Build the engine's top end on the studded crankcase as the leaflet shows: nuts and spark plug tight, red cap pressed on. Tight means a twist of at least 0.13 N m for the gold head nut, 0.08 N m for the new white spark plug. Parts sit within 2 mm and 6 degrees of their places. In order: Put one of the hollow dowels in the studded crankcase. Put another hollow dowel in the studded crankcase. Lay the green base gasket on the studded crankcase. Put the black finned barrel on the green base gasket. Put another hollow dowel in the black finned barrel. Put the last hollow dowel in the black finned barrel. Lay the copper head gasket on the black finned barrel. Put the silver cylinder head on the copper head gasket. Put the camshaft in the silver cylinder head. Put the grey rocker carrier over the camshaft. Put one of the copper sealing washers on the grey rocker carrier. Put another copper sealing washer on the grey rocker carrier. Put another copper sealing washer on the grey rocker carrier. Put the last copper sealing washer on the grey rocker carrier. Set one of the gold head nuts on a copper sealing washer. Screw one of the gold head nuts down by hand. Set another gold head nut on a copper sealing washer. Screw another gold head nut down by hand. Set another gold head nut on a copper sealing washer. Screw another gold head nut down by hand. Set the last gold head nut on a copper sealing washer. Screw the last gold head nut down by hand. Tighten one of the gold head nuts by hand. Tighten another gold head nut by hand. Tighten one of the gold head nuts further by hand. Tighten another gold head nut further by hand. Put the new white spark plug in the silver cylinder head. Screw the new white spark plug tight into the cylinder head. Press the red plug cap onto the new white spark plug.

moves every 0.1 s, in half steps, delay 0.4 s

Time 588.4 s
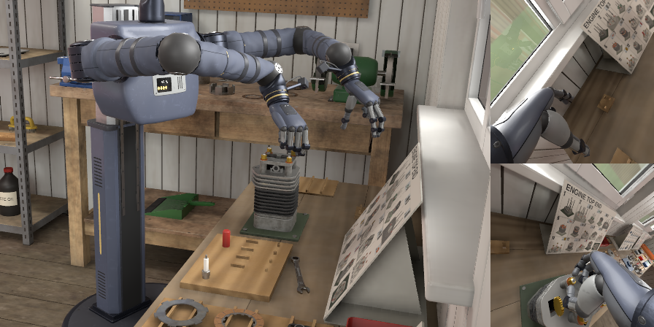C517 R538613624500600499559499419010t517529606i517565608m506543574r490540566l479540559e467547589 L588605671499600500426499568094t515508624i524399625m506399625r490459566l479461560e552553766

R500500500500472500500
R500500500501478501500
R499500499501486501500
R500500500
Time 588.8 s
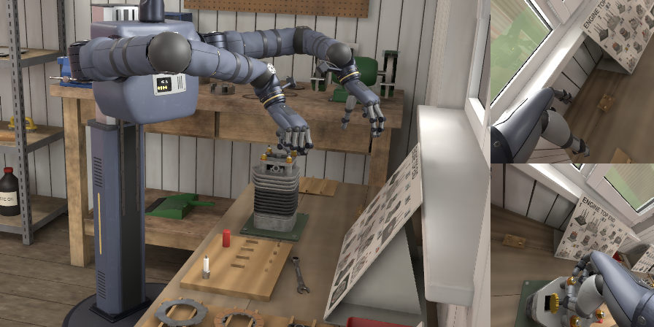C517 R538613624500600499577499436010t517529606i517565608m506543574r490540566l479540559e462546585 L588605671499600500426499568094t515508624i524399625m506399625r490459566l479461560e552553766

R500500500500498500500
hold
hold
Rt501505500i501494499
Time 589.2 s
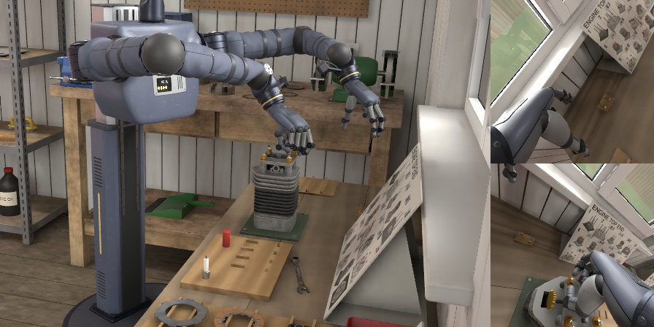C517 R538613624500600500584500446010t517529606i517565608m506543574r490540566l479540559e460547582 L588605671499600500426499568094t515508624i524399625m506399625r490459566l479461560e552553766

hold
Ri501495500
Rt500502500i499500500
Rt500497500i500499500
Rt500504497i501492496m500500499r500500498l500500499
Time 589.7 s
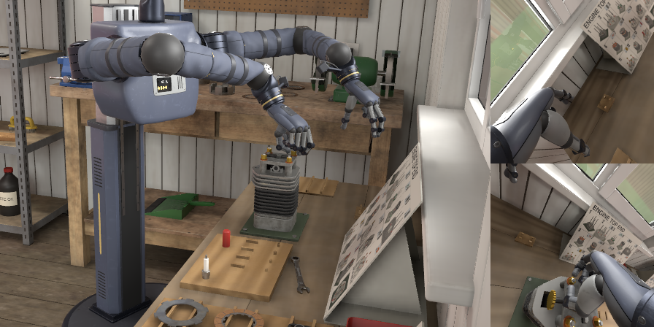C517 R538613624500600500584500446005t518532606i518561608m506543574r490540566l479540559e460547582 L588605671499600500426499568094t515508624i524399625m506399625r490459566l479461560e552553766

R500500500t501512493i503486492m500500497r500500497l500500497
Rt502518490i504482488l501500497
Rt502516491m500500497r500500497
Rt502518490i503481488m500500497r500500497l501501498
Rt502514493i503484491m500500497l500500498
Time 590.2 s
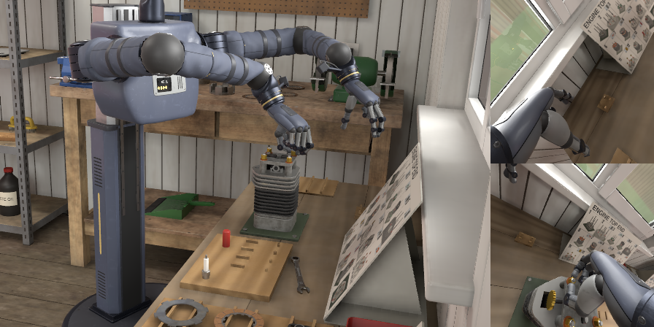C517 R538613624500600500584500446002t518534605i518558607m507543573r490540564l478540558e460547582 L589605671499600500426499568094t515508624i524399625m506399625r490459566l479461560e552553766

Rt501510495i502487493m500500497r500500497l500500498
Rt502512494i503486492m500500497l500500498
Rt502514492i503484490m500500497r500500497l500501498
Rt502516491i504482489m500500497l500501498
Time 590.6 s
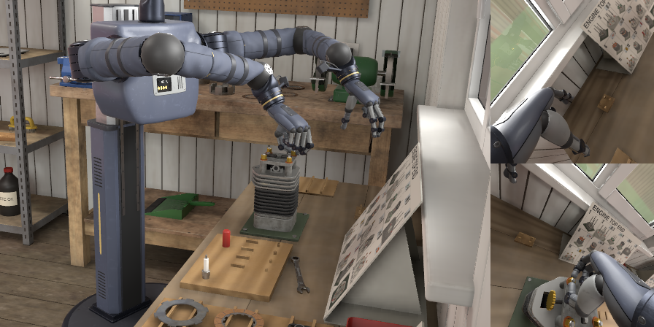C517 R538613624500600500584500446001t518535606i518559608m507543569r491540561l479540555e460547582 L588605671499600500426499568094t515508624i524399625m506399625r490459566l479461560e552553766

Rt503518490i505481487r499501498l500501498
Ri504481487m500501498
Rl500501499
Rm500501499r500501499
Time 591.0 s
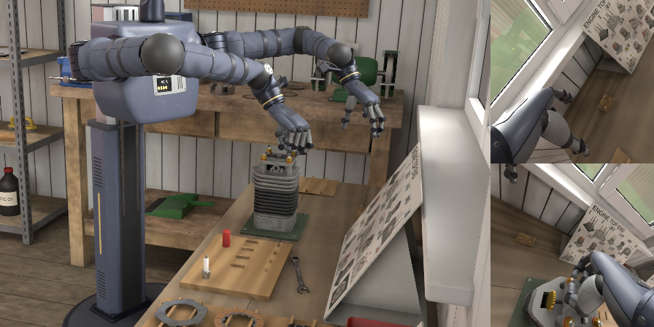C517 R538613624500600500584500446001t518535606i519559608m507543565r491540558l479541553e460547582 L588605671499600500426499568094t515508624i524399625m506399625r490459566l479461560e552553766

R499500501500508500500
R499500501500520500500
R499502501500528500500r500502499e519492520
R499502501500530500500
R499500501500532500500
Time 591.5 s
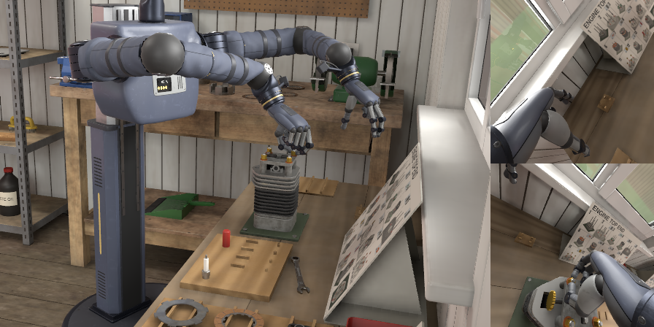C517 R538613624500600500583500444002t517535606i518559608m507545563r490542556l478542551e460547583 L588605671499600500426499568094t515508624i524399625m506399625r490459566l479461560e552553766

R499500501500532500500
R500502503500530500500
R500500503500530500500
R500500503500530500500
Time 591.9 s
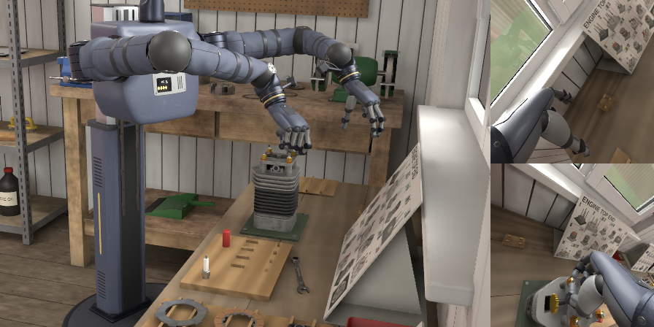C517 R538613624500600500568500427002t516535606i518558608m507545563r490543556l478542551e464546587 L588605671499600500426499568094t515508624i524399625m506399625r490459566l479461560e552553766

R500500503500532500500
R500500503500532500500
R500500503500530500500
R500500503500530500500
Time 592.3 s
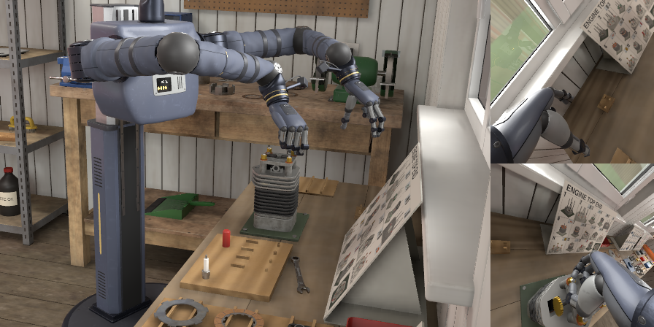C517 R538613624500600500549500413001t515535606i518558608m507545563r490543556l478542551e469547591 L588605671499600500426499568094t515508624i524399625m506399625r490459566l479461560e552553766

R500500503500532500500e516524518
R499500501500526500500
Rt508518489
hold
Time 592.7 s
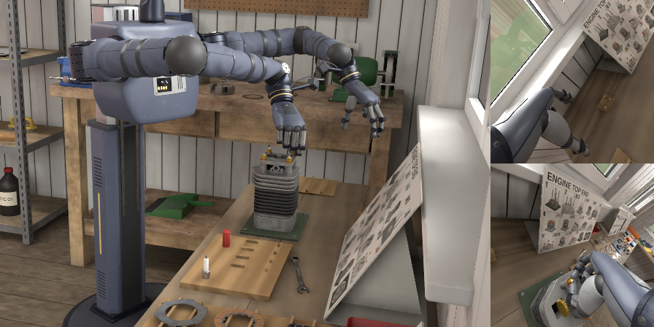C517 R538613624500600500527500404001t514535606i518558608m507545563r490543556l478542551e472549596 L588605671499600500426499568094t515508624i524399625m506399625r490459566l479461560e552553766

hold
hold
hold
hold
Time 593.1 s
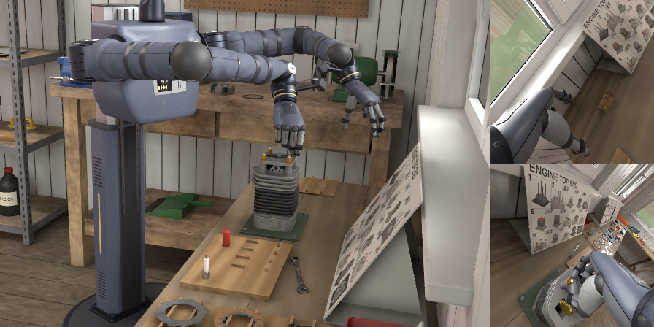C517 R538613624500600500517500401001t513535606i518558608m507545563r490543556l478542551e474552597 L589605671499600500426499568094t515508624i524399625m506399625r490459566l479461560e552553766

Rt505510495i502490495
Rt499500500i500499500
Rt500498500i500501500
Rt500496501i500503500
Rt500496500i499504499
R500500500t501496500i499506499m500499503r500499502l500499501
Rt502498500m500500506r500496504l500500503
Rt504499500m500500506r500499505l500499503
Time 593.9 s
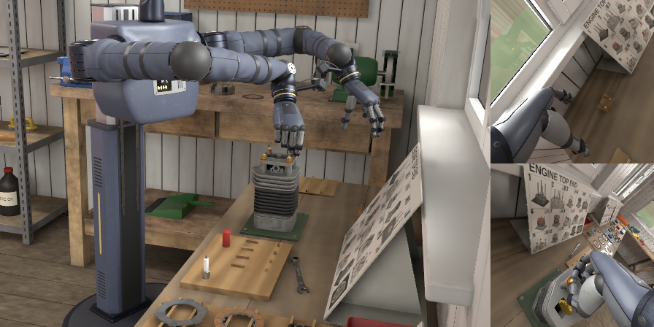C517 R538613625500600500517500401003t513534606i518559608m507545563r490543556l478542551e474552597 L588605671499600500426499568094t515508624i524399625m506399625r490459566l479461560e552553766

R500500500m500500506r500499503l501498506
Rm500500505r500501505
Rm500499504l500500503
Rm500500503l500500502
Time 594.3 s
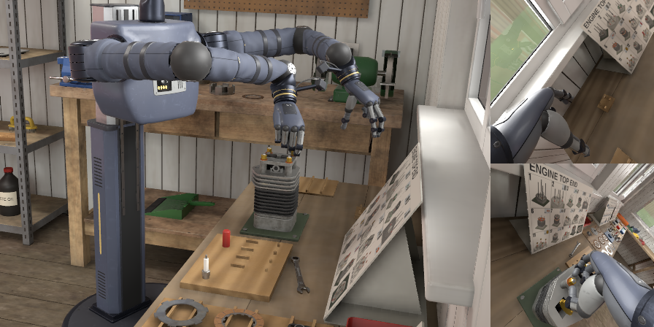C517 R538613625500600500516500401010t514530606i518565607m507544567r490541558l478541553e474552597 L588605671499600500426499568094t515508624i524399625m506399625r490459566l479461560e552553766

Ri500499500r500500502
hold
Rr500499501
Rr500499501
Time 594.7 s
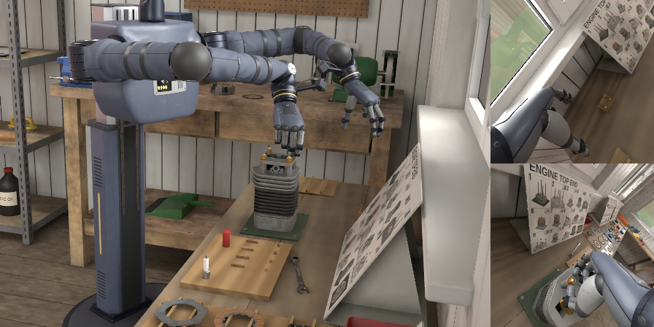C517 R538613625500600500516500401010t517530606i517565607m507543573r490541564l478540558e474552597 L588605671499600500426499568094t515508624i524399625m506399625r490459566l479461560e552553766

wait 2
R500482500
R500468500500498500500l500500501
R498470496500488500500
R497480494500476500500
R498488493500468500500
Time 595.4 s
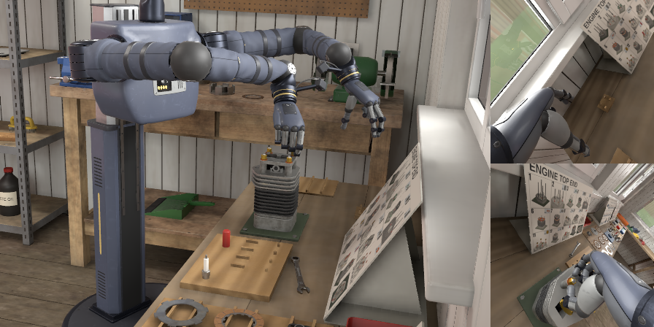C517 R538612625500600500516500401010t517530606i518564608m507544574r490540566l478539559e474551597 L588605671499600500426499568094t515508624i524399625m506399625r490459566l479461560e552553766

R497492492500466500500
R497494492500464500500
R498494493500464500500
R497494492500464500500
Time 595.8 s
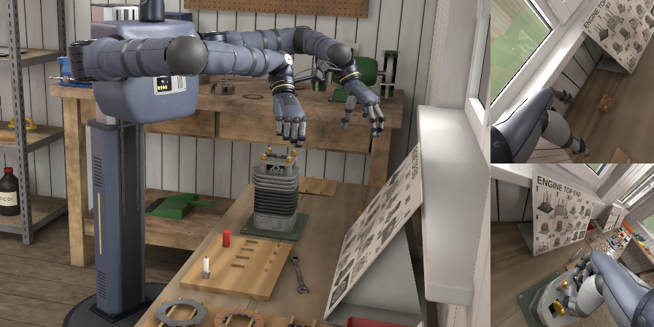C517 R538607624500600500532500405010t517530606i518564608m507544574r490540566l478539560e471548593 L588605671499600500426499568094t515508624i524399625m506399625r490459566l479461560e552553766

R498494490500464500500
R498494490500466500500
R497496492500466500500
R497498492500464500500e469496475
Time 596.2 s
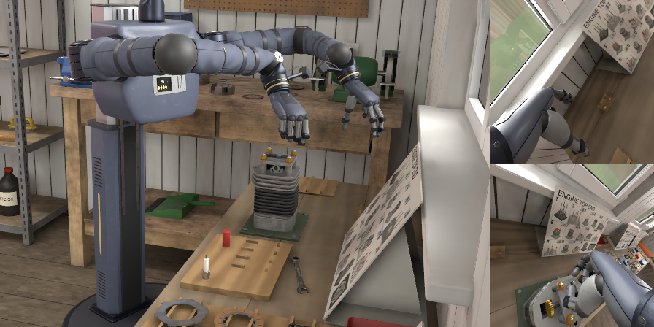C517 R537605622500600500557500418010t517530606i518564608m507544574r490540566l478539560e465547587 L588605671499600500426499568094t515508624i524399625m506399625r490459566l479461560e552553766

R498500493500464500500
R498498493500464500500
R498498490501466499500
R498500490503466500500
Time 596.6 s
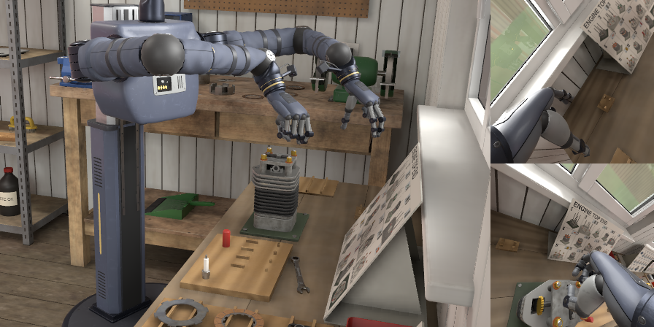C517 R537605620500600499577500436010t517530606i518564608m507544574r490540566l478539560e458547581 L588605671499600500426499568094t515508624i524399625m506399625r490459566l479461560e552553766

R497500492501464501500
R497502492500464500500
R498502493500464500500e477506484
R500502492500466500500
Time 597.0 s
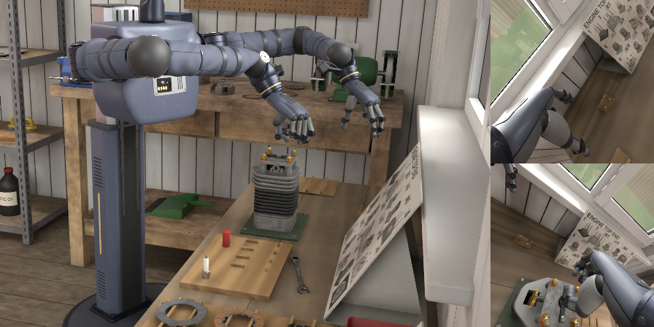C517 R537604618500600500591500459010t517530606i518564608m507544574r490540566l478539560e452548576 L588605671499600500426499568094t515508624i524399625m506399625r490459566l479461560e552554766

R498502490501466499500
R497502492501464499500
R498502490500464500500
R500504492500464500500e485504492
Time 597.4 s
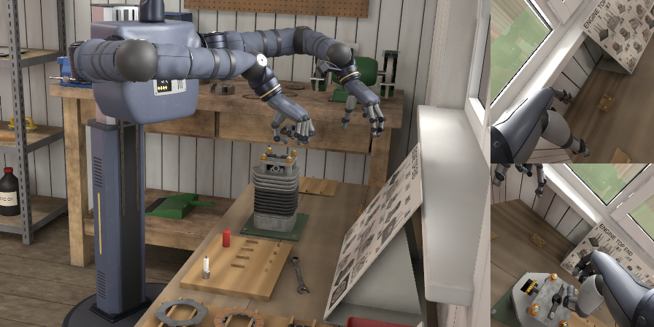C517 R536605616500600499599500486010t517530606i518564608m507544574r490540566l478539560e447550572 L588605671499600500426499568094t515508624i524399625m506399625r490459566l479461560e552553766

R498502493500464500500
R497502492500466500500
R497504492500464500500
R498504490500464500500
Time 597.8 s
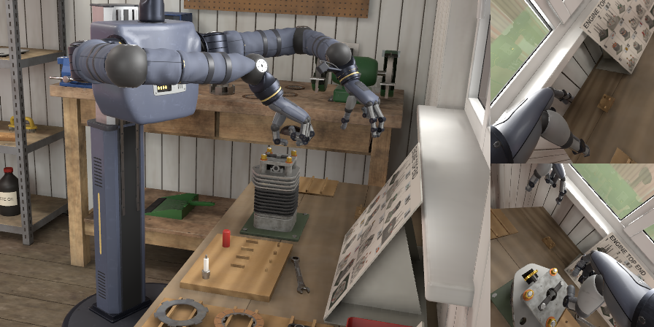C517 R536606615500600500599500514010t517530606i518564608m507544574r490540566l478539560e443552570 L588605671499600500426499568094t515508624i524399625m506399625r490459566l479461560e552553766

R498502490500464500500
R498502493500464500500
R498504493500464500500
R497504492500464500500
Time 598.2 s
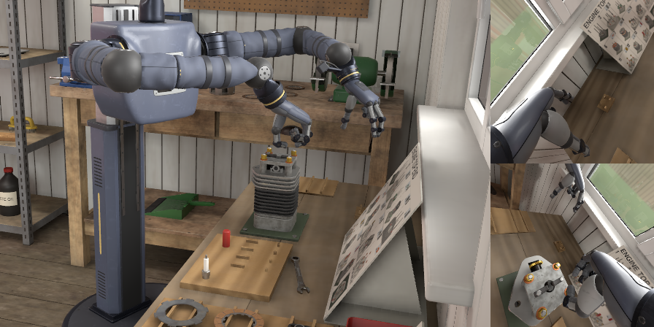C517 R535606613500600500592500540010t517530606i518564608m507544574r490540566l478539560e441555569 L588605671499600500426499568094t515508624i524399625m506399625r490459566l479461560e552553766

R497502492500464500500
R498504493500466500500
R501504493500470500500e516508509
R500504494500478500500
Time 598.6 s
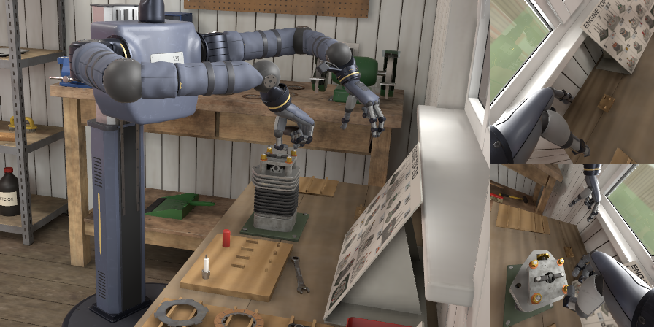C517 R535607611500600500577500564010t517530606i518564608m507544574r490540566l478539560e443561569 L588605671499600500426499568094t515508624i524399625m506399625r490459566l479461560e552553766

R498504496500486500500
R497504497499492501500
R500500500
hold
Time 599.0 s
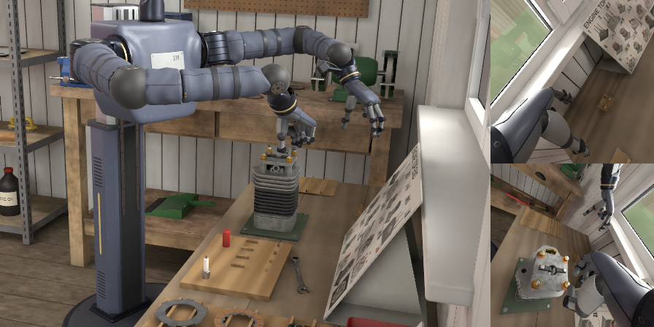C517 R535607609500600501561499579010t517530606i518564608m507544574r490540566l478539560e446563571 L588605671499600500426499568094t515508624i524399625m506399625r490459566l479461560e552553766

hold
R499508499500506500500
R499518499500508500500
R499524499500506500500
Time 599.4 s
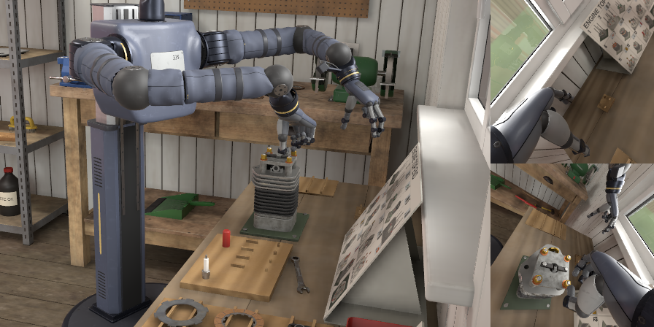C517 R535608609500600500558500582010t517530606i518564608m507544574r490540566l478539560e447564572 L588605671499600500426499568094t515508624i524399625m506399625r490459566l479461560e552553766

R500522500
R500514500
hold
hold
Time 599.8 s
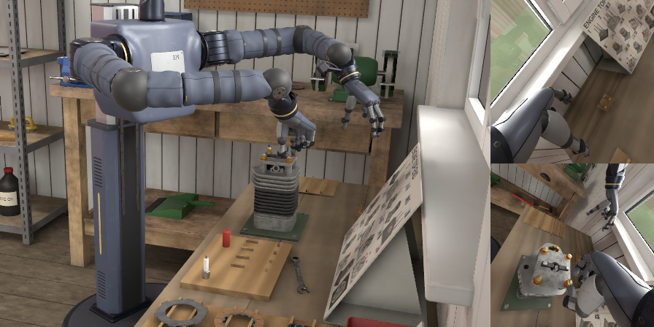C517 R535611609500600500561500579010t517530606i518564608m507544574r490540566l478539560e446565571 L588605671499600500426499568094t515508624i524399625m506399625r490459566l479461560e552553766

hold
Rt500505500i500495500
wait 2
Ri501495500
Rt501500499i501497499
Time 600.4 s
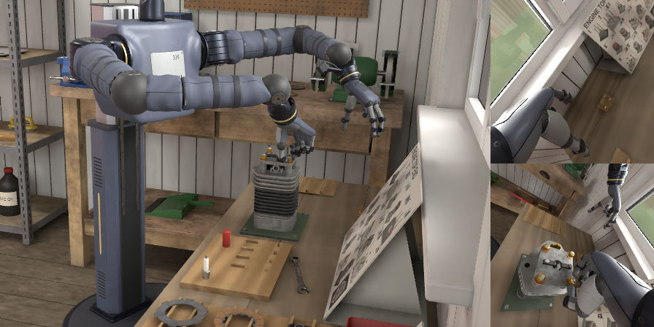C517 R535613609500600500561500579009t517530606i518564608m507544574r490540566l478539560e445566571 L588605671499600500426499568094t515508624i524399625m506399625r490459566l479461560e552553766

Rt502507495i502491494m500500498r500500498l501500498
Rt502515491i503485490m500500497r500500497
Rt502517490i503483489m500500497l501500497
Rt502517491i504482489m500500497r500500497
Ri504483490m500500497r500500497l501500498
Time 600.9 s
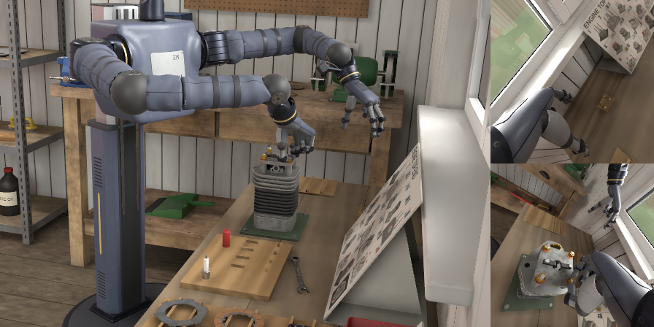C517 R535613609500600500561500579003t518534606i519559608m507544574r490540566l478539560e446566571 L588605671499600500426499568094t515508624i524399625m506399625r490459566l479461560e552553766

Rt501512494i502487493m500500497r500500497l501500498
Rt501508496i502491495m500500497r500500497l500500498
Rm500500497l500500498
Rm500500497r500501497l500500498
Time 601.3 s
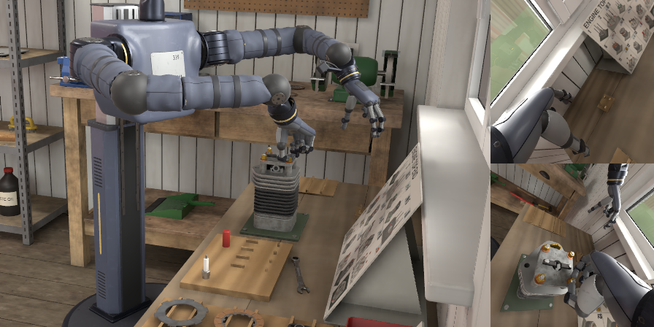C517 R535613609500600500561500579002t518534606i518558608m507544570r490540562l479540556e446566571 L588605671499600500426499568094t515508624i524399625m506399625r490459566l479461560e552553766

Rm500500497l500501498
hold
Ri501490495m500501498r499501498l500501498
Rt501509496i502490494
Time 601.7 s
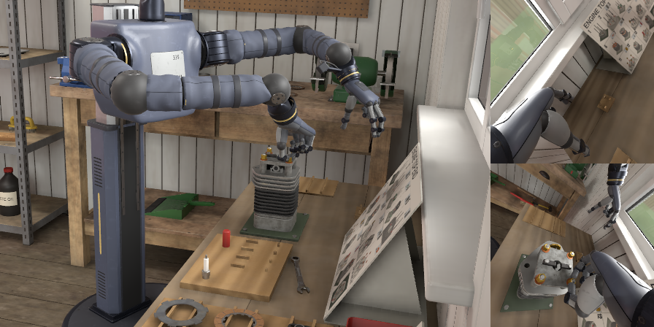C517 R535613609500600500561500579002t518534606i519559608m507544566r491540559l479540554e446566571 L588605671499600500426499568094t515508624i524399625m506399625r490459566l479461560e552553766

Rt501510495i502489493r499501499l500501499
Ri503488493r500502499
Rt501512494i503486492
Rt501513493i502485491
Rt501515491i501484489
Rt502517490i504482488
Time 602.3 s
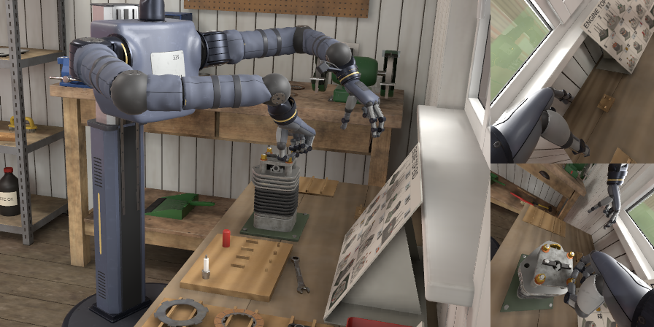C517 R535613609500600500561500579002t518534606i519559608m507545563r490542556l478541551e446566571 L588605671499600500426499568094t515508624i524399625m506399625r490459566l479461560e552553766

Rt502518490i503481487
hold
Rt503516491i504483488
Rt503518489i504481486
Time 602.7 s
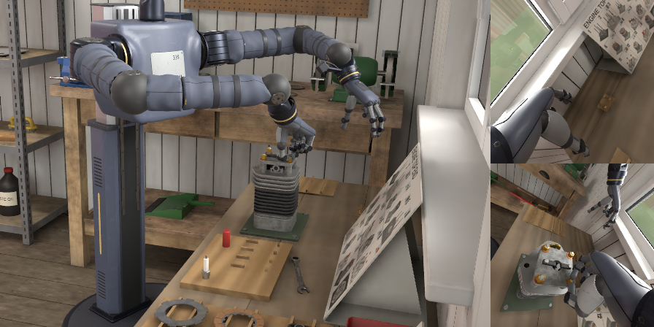C517 R535613609500600500561500579002t518535606i519558608m507545563r490543556l478542551e445566571 L588605671499600500426499568094t515508624i524399625m506399625r490459566l479461560e552553766

R500500497500508500500
R500500497501520499500
R499500499500528500500e482486490
R499500499500532500500
R499500499500532500500
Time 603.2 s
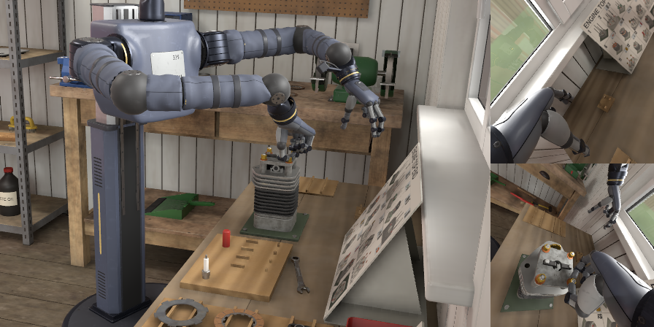C517 R535613609500600500563500577002t517535606i519559608m507545563r490543556l478542551e445566571 L588605671499600500426499568094t515508624i524399625m506399625r490459566l479461560e552553766

R499500499500530500500
R499500499500530500500
R499500499500532500500t505516491i503483488e488476495
R499500499500532500500t505517490i503482487
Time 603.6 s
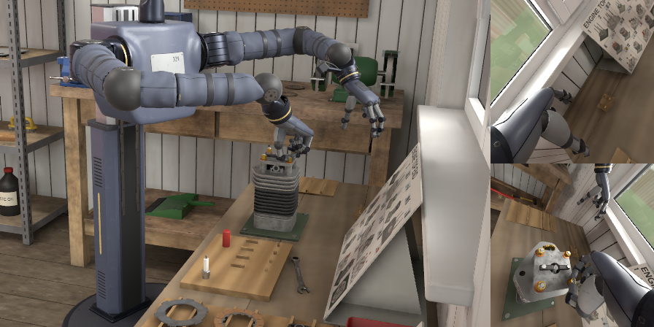C517 R534613609500600500579500561002t515535606i519558608m507545563r490543556l478542551e441563569 L588605671499600500426499568094t515508624i524399625m506399625r490459566l479461560e552554766

R497500500500530500500
R497500500500530500500
R497500500500532500500
R497500500500532500500
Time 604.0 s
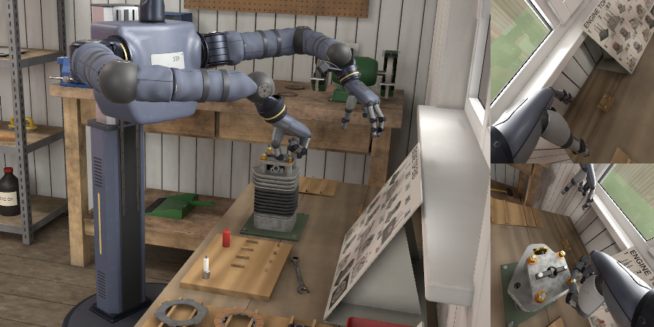C517 R535613609500600500591500541001t515535606i519558608m507545563r490543556l478542551e439559568 L589605671499600500426499568094t515508624i524399625m506399625r490459566l479461560e552553766

R499500499500532500500
R499500499500524500500t507517490
R499500499500512500500
Re501492501
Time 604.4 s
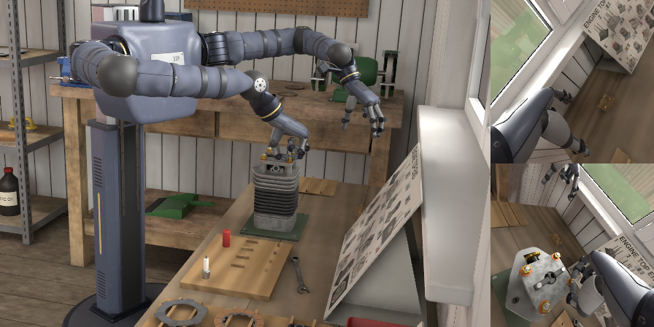C517 R535613609501600500598499518001t514535606i519558608m507545563r490543556l478542551e439556568 L589605671499600500426499568094t515508624i524399625m506399625r490459566l479461560e552553766

hold
hold
hold
Rt508518490
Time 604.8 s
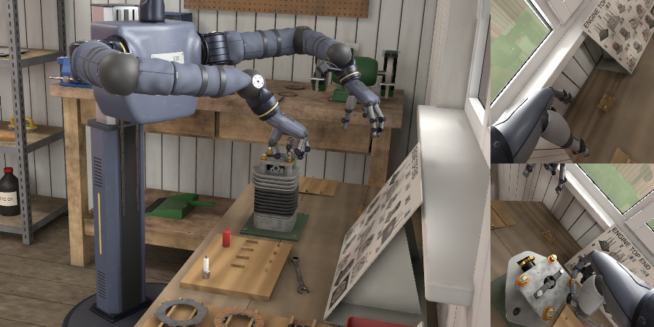C517 R535613609501600500600499507001t514535606i519558608m507545563r490543556l478542551e440555568 L588605671499600500426499568094t515508624i524399625m506399625r490459566l479461560e552553766

hold
hold
Rt504509495i501490494
Rt499500500i500499500
Rt500498500i500501500
